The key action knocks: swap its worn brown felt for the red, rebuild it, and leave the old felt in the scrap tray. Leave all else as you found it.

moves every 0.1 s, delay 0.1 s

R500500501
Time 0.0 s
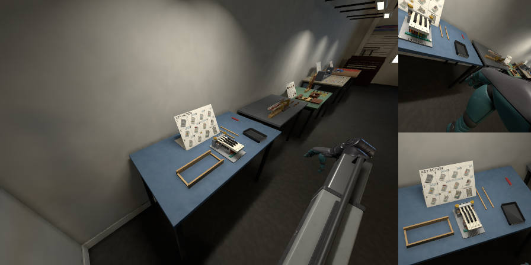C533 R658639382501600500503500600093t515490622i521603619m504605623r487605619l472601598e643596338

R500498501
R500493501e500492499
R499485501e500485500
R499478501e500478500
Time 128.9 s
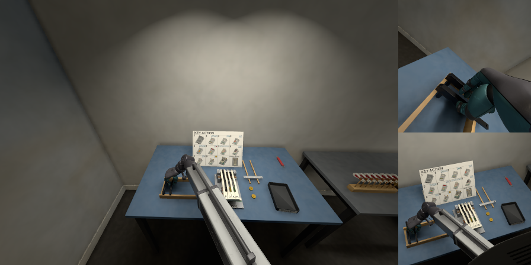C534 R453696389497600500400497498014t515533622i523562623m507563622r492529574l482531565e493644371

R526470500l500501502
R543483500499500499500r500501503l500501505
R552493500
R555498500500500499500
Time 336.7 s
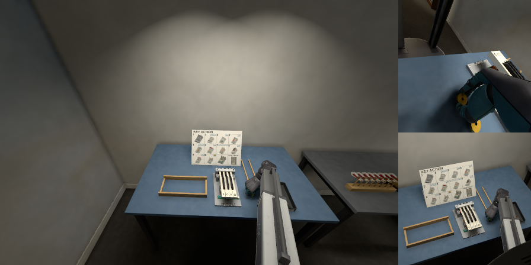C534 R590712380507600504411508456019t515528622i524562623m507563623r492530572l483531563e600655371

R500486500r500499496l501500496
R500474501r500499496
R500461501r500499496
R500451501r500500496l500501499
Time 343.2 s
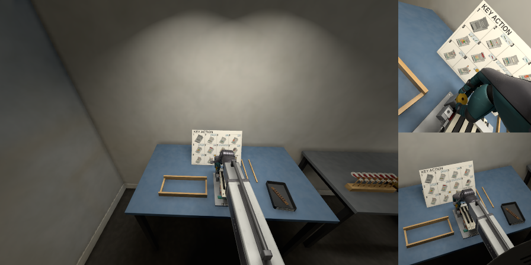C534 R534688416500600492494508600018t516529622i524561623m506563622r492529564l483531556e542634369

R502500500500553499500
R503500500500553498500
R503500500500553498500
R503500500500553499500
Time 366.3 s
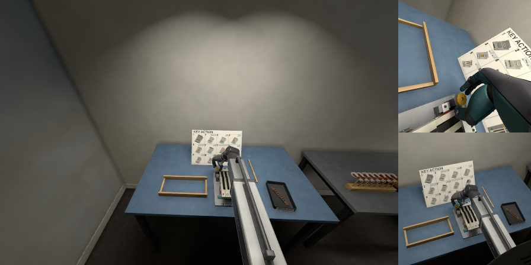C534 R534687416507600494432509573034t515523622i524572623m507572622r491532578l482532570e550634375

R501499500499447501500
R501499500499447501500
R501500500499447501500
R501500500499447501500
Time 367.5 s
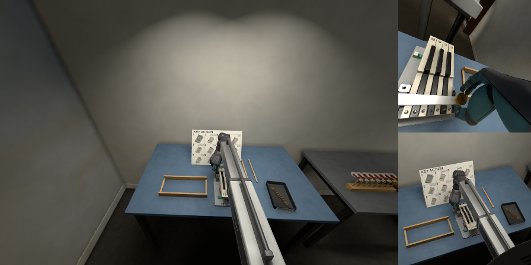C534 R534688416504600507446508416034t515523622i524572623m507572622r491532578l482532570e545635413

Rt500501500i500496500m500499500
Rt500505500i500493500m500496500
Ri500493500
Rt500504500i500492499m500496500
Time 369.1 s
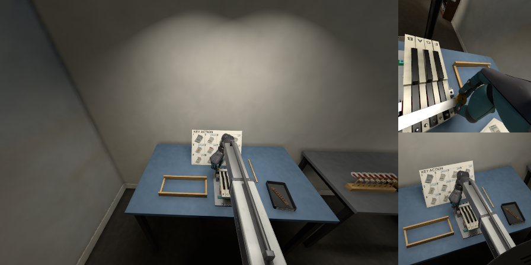C534 R534688416507600505418509444019t515530622i524563623m506564622r492530572l483530562e549635409

R501501502500553500500t503519493i498490497m500491497r500499496
R501500502500553500500t503521492i498489497r500499496l500501498
R501500502501552500500t503522492i498488497m500490497r500499496
R501501501501552500500i497487497m500490496r500500496l500501498
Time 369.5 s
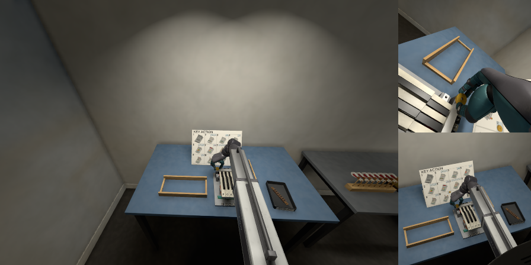C534 R534688416509600498402509516019t515530622i525563623m506564622r492529568l483530559e556634394

R501501501501553500500r500500496
R501501501501553500500
R502501501501553500500
R502501501501552499500
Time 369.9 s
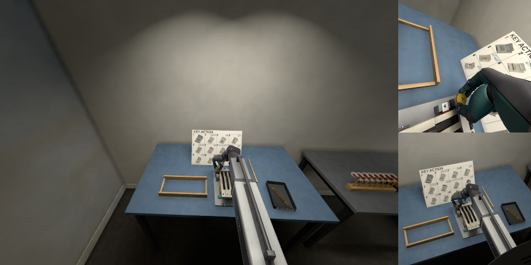C534 R534688417504600493441508580018t514530622i524563623m507564622r492529565l483531557e552634377

R502501501500552499500
R502501500500552499500
R502502500500552499500t504522492m499490496r500500498
R502502500500553499500
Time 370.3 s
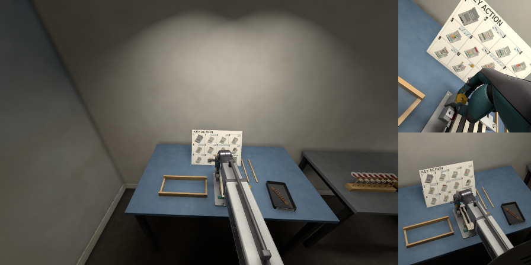C534 R534688417498600492513508599018t514530622i524563623m507564622r492529565l483531557e539634368

R502501500500552498500
R502501500499552498500
R502502500499553498500
R502502499499554499500
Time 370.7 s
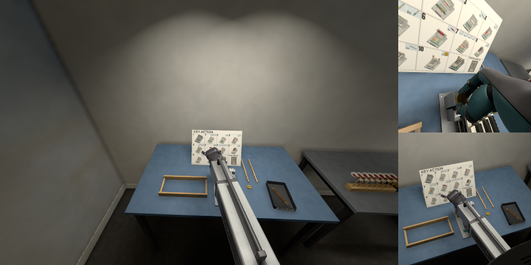C534 R534688417493600496577508563018t515530622i524562623m506563622r492528564l483531557e525634372

R502501499499553499500
R501501499498553499500
R501501499498553499500
R501501499498553499500
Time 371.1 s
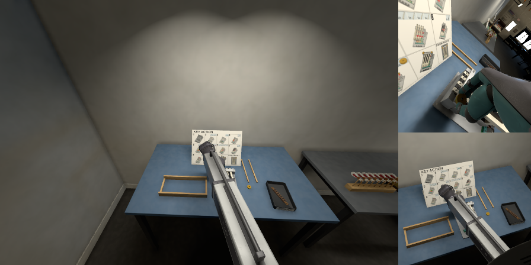C534 R534688416492600503599508492018t515529622i524562623m506563622r492528564l483531557e517634387

R500501499498551500500
R500501500498542500500
R500501500498531500500
R500501500498517500500
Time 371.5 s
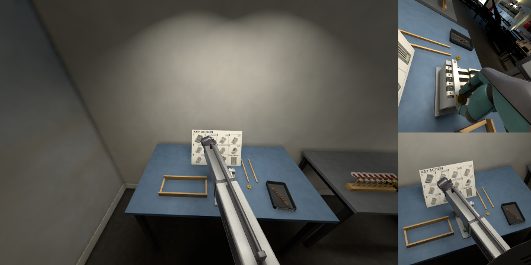C534 R534688416495600507573509432018t513530622i524562623m506564622r492528564l483531557e518635403

Rt506523491m500491496
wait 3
Rt504512497i499494499m500495499r500500499
R500500499t500499500i500499500m500499500r500500501
Ri500501500m500501500r499500500
Rr500500499
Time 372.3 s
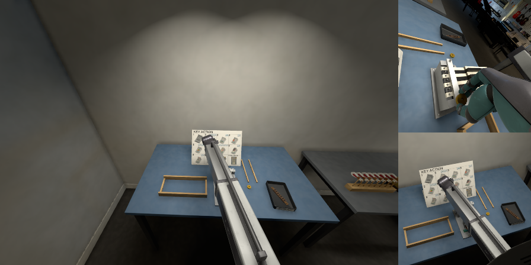C534 R534688416496600507566508426021t512528622i524563623m506565623r492528565l483531557e520635407

Rt500500499i499501500m500501500r500500499
Ri499501500m500501500
Rt500496500i499505500m500505500r500500501l500500501
Rt502492500i500511499m500508500r499501506l500500502
Rt502493501l500500509
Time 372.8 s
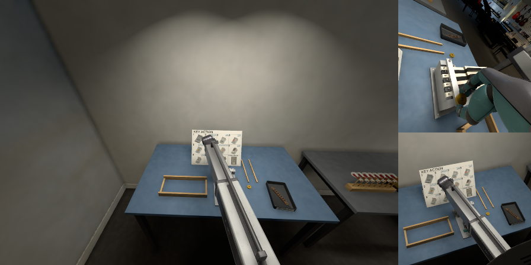C534 R534688416496600506566508426027t512526621i523567623m506568623r492528565l483531557e520635407

Rt502497500i500505499m501503500l500500506
R501499501t501501500r500501504l499500506
R502491500500496500500i500499500r500501503
R504484500500489500500r500501503
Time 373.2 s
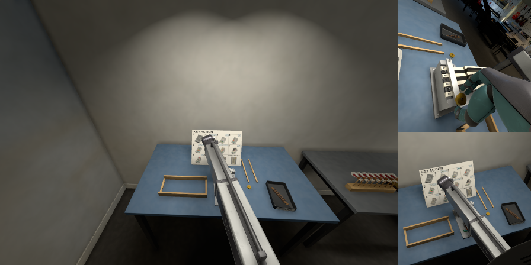C534 R534687416495600506567507426037t514521622i523574622m507573623r492530573l482531564e520635407

R509487497500477500500r500501503l500501502
R514493495500466500500r500501504l500502505
R519497494500459500500
R521499493500455500500l500501504
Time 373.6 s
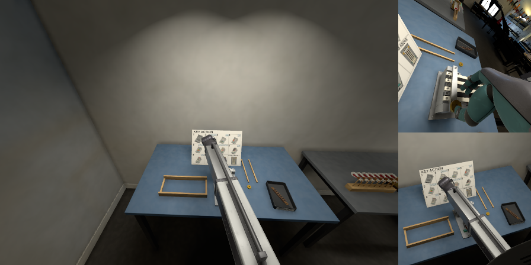C534 R538683414493600504589508456036t515522622i524574622m507573623r492531577l482532568e520631399

R522500493501454500500
R522500492501454500500
R522500492501454500500
R521500493500454500500
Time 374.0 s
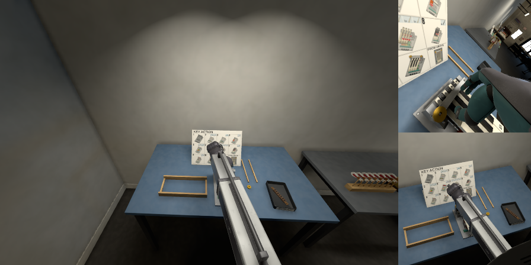C534 R547683411492600498598508520036t515522622i524574622m507573623r492531578l482532570e527630381

R521500493501454500500
R521500493501454501500
R521500492501454501500
R521500493501454500500
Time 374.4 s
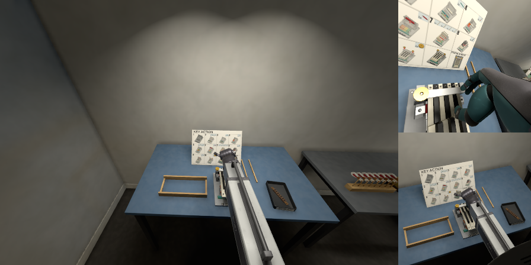C534 R555683408495600493564508576036t515522622i524574622m507573623r492531578l482532570e541630364

R522500493501454500500
R522500493501454501500
R522499493501454501500
R521499493500454501500
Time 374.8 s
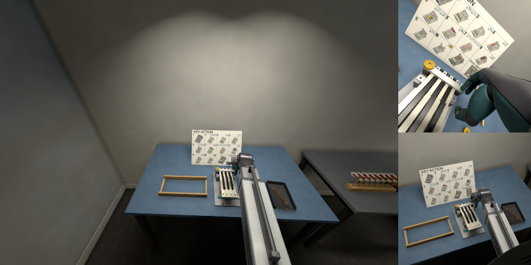C534 R564683405501600492503508600036t515522622i524574622m507573623r492531578l482532570e560630357

R521500493500454501500
R521500493500454502500
R521500493500454502500
R521500493500454501500
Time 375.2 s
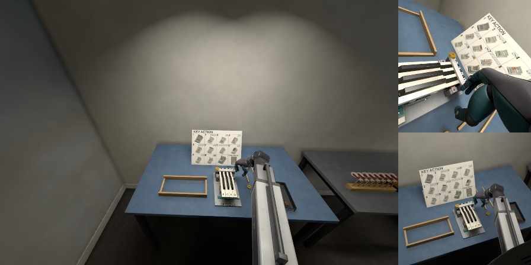C534 R572683401506600494440508580036t515522622i524574622m507573623r492531578l482532570e579630360

R521500493500454501500
R522500492499454501500
R522500492499453501500
R521500493499454500500
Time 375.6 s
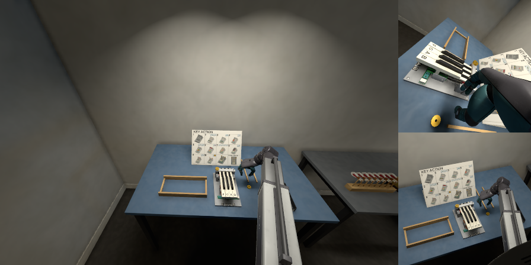C534 R581683398508600499404508526036t515522622i524574622m507573623r492531578l482532570e594630370

R521500493499454500500
R520504493499456500500
R515522495499468500500
R508541498498482500500
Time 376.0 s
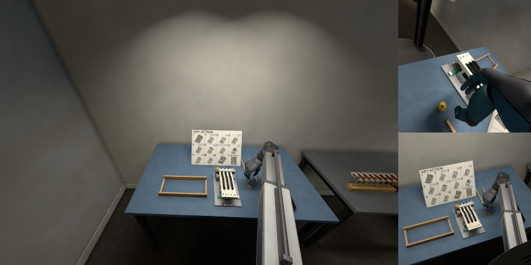C534 R589684395507600505407509464036t515522622i524574622m507573623r492531578l482532570e600631382

R503547499498492500500
R501540500
R501528500
R501517500
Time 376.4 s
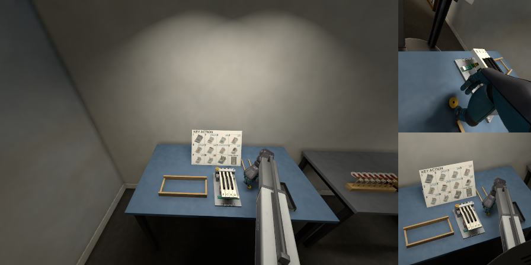C534 R590702394507600503412508454036t515522622i524574622m507573623r492531578l482532570e601646386

R500509500
hold
hold
hold
hold
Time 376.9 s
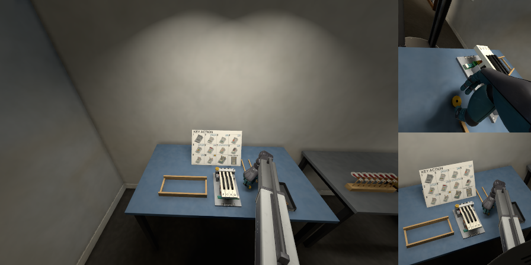C534 R590705394507600504412508454036t515522622i524574622m507573623r492531578l482532570e601650386

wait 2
R501508501
R501516501
R501517501
R500514500
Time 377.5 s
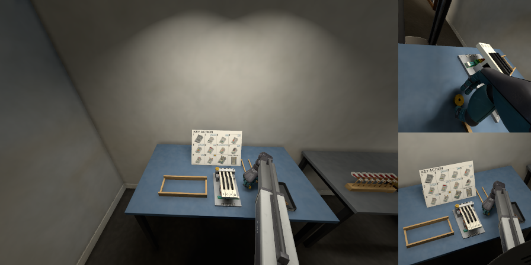C534 R591709394507600503412508454036t515522622i524574622m507573623r492531578l482532570e601652386

R500507500
R500502500
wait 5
R500500501
hold
hold
hold
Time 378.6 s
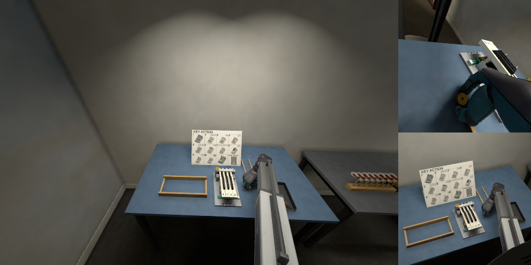C534 R590712394507600504412508454036t515522622i524574622m507573623r492531578l482532570e601655386

Rt500503500m500497500
Rt500504500i500498500m500495500
Rt500504500
Rt500504500i500498500m500495500
Rt500503500i500498500m500495500
Rt500503500
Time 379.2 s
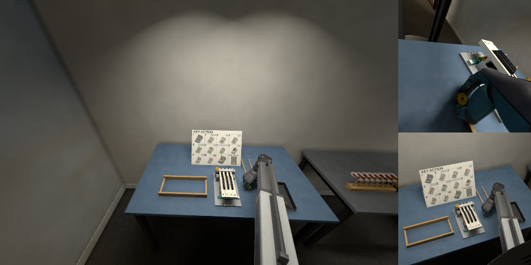C534 R590712394507600504412508454029t515526622i524572622m507568623r492531578l482532570e601655386

Rt500499500
Ri500498501m500501500
hold
Ri500497500
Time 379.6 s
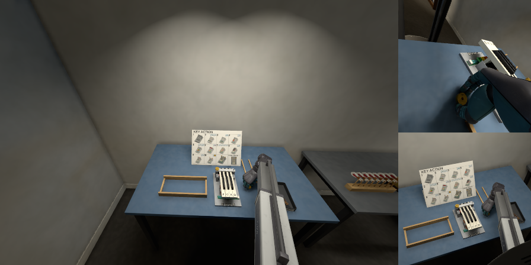C534 R590712394507600504412508454027t515526622i524570623m507565623r492531578l482532570e601655386

Ri500494500
Ri500493499
hold
Ri500498500m500499500
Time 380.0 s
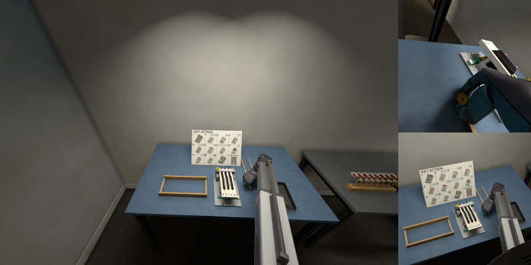C534 R590712394507600504412508454025t515526622i524565623m507566623r492531578l482532570e601655386

Rt501508499i499498500m499496499r500500498l501500499
Rt501512497i499496499m499494498r500499496l501499496
Rt501511497i499495499l502499496
Rt501511497i499493499m500495498r500499496l502499496
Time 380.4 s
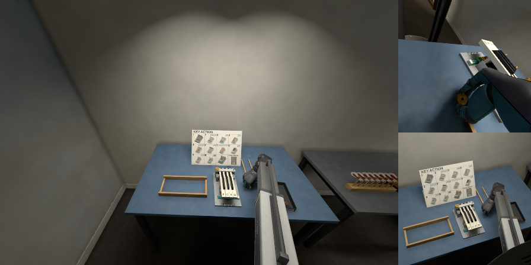C534 R590712394507600504412508454021t515528622i523564623m506565623r492531577l482532569e601655386

Rt501512496i499492498m500494497r500499496l502500496
Rt501513496i499491498m500493497r500499496l501499496
Rt501515496i499490498m500492498r500499496l501499496
R500495501i499491498r500499496l500499496
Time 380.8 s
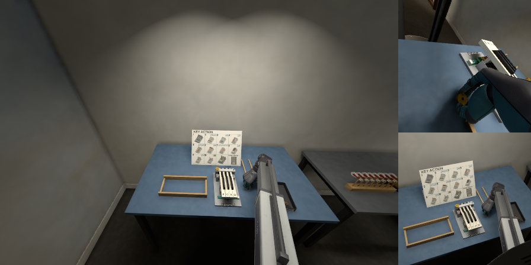C534 R590712394507600504412508454020t515528621i524563623m506564622r492530573l484531563e601655386

R500486501r500499496
R500472500t502516495r500499496l500500498
R500459500r500499496l500501498
R500451501
